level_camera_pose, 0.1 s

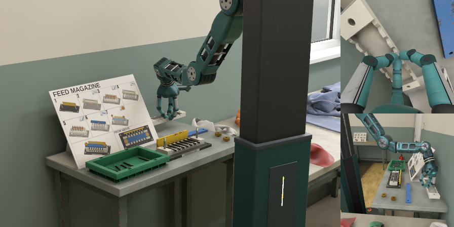R -12 644 2290, 0 100 0, -27 0 -96, 1, tips 0 -6 151, 11 7 151, -6 3 151. Base. Camera 707, 0 27 96, 100 0 0
R497661823500600500473500404001t500500500i500500500m500500500 B500500500

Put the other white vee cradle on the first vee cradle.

R498661822500600500473500404019t500520487i473485480m525486479
